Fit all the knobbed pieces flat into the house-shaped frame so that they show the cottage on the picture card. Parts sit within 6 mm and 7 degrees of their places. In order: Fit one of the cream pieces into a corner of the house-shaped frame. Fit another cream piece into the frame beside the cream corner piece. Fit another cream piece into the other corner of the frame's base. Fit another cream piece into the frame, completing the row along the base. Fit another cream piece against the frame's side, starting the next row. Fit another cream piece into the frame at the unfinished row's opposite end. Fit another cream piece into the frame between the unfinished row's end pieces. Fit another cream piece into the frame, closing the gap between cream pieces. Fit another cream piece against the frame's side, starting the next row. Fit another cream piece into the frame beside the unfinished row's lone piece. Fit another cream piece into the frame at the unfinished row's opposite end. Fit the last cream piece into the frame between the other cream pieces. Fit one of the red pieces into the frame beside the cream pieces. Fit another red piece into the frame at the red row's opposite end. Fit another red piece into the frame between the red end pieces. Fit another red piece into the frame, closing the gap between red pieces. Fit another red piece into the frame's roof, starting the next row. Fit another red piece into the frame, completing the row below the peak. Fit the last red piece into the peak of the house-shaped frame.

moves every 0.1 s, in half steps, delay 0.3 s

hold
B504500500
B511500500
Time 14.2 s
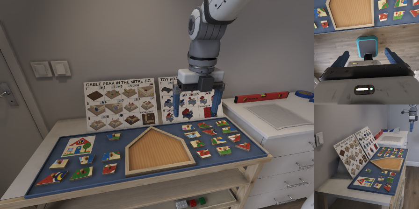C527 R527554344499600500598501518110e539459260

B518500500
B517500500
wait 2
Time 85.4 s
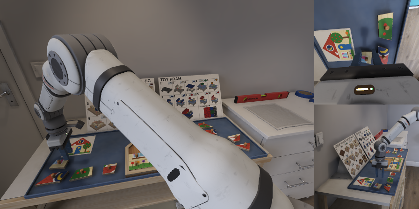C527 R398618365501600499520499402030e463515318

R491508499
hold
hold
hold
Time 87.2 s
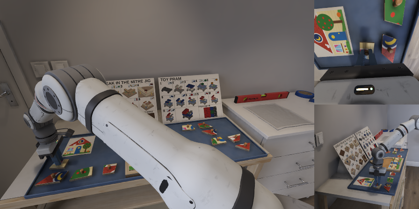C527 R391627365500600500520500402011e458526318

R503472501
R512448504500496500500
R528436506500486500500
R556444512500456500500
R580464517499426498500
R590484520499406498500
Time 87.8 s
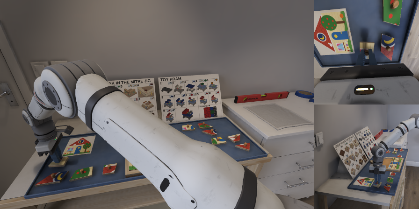C527 R392620365500600500522500403011e461519318

R587494519499400498500
R585498518499396498500
R585498519499396498500
R585498519499396498500
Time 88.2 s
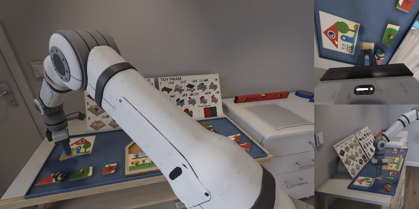C527 R407614368500600500567500426011e470506319

R587500519500396500500
R587500517500396500500
R585498518499396498500
R585498518499396498500
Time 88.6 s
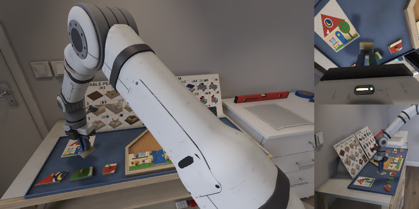C527 R422614372500600500598500480011e477500321

R585500519499396498500
R585498519499398498500
R585498519501398497500
R585498518500396500500
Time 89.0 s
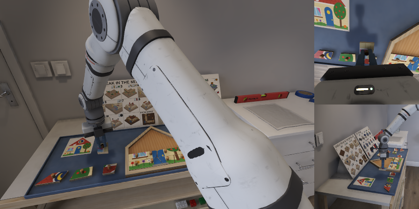C527 R439614375500600500587500549011e486494323

R585500518500396500500
R578502518500404500500
R568506514499416498500
R547508509499438498500
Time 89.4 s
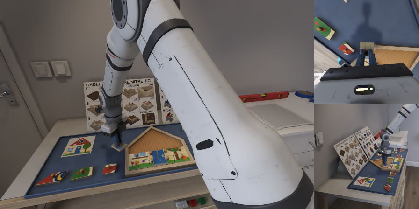C527 R457614379500600500534500594011e494490325

R526510507502460499500
R512514502502480499500
R504514500
R500510500
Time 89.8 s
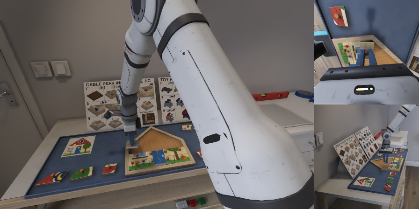C527 R470615382500600499477501597011e501488328

R500506500
hold
hold
hold
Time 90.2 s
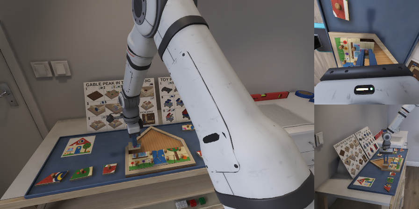C527 R472617382500600500468500595011e501489329

R499512498
R497524499
R497532499
R498526501
R499520498
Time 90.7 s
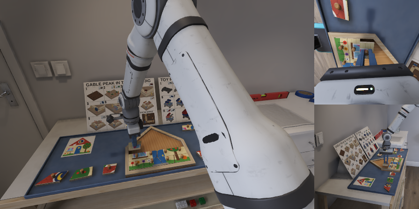C527 R472619382500600500468500595011e500491330

R499514496
R499510496
R499508498
hold
